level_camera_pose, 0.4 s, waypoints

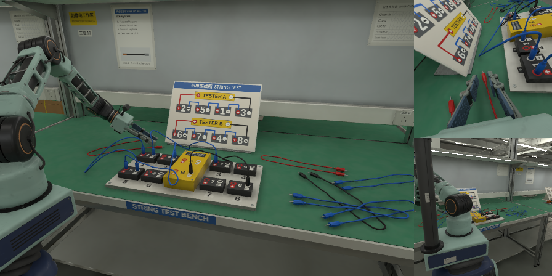R -255 464 1133, 82 57 -1, -1 0 -100, 28. Base. Camera 1357, 0 37 93, 100 1 0
R436616533582557499499500400028 B500500500

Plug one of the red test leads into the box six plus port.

R440622533582557500500500400028
